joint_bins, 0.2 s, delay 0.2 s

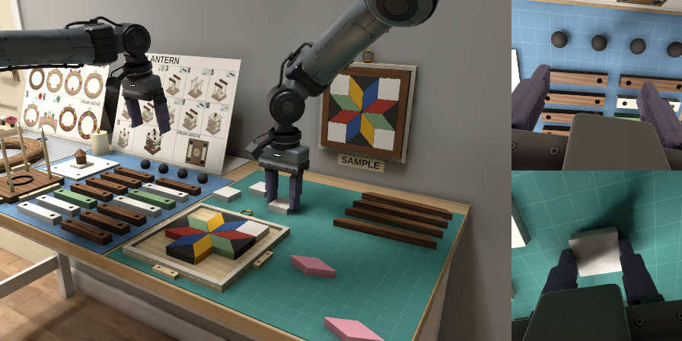R joints 38 39 -88 90 -53 -38 131, 319 -195 826, 0 0 -100, -6 -100 0, 46. L joints -22 7 -12 118 -4 -86 11, 326 186 940, 16 -2 -99, -11 -99 0, 94. Torso joints 788. Base. Camera -453 -603 1219, 80 49 -35, 52 -85 -1

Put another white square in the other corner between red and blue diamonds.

132 131 128 137 120 127 136 98 128 128 128 128 128 128 128 255 128 128 128 128
